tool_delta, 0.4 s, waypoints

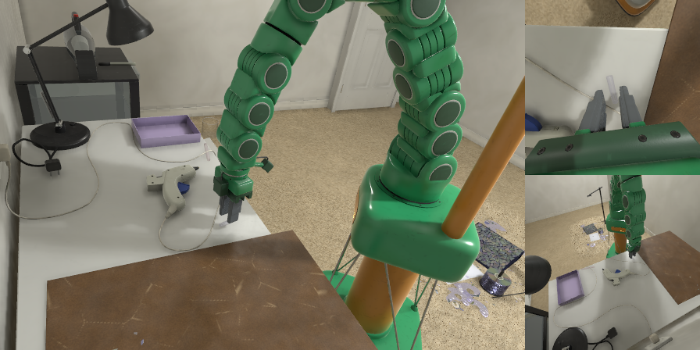R 4 593 715, 0 100 0, 63 0 -77, 24. Camera 1388, 8 54 84, 99 -15 0

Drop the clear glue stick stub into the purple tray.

R501500525500500498500
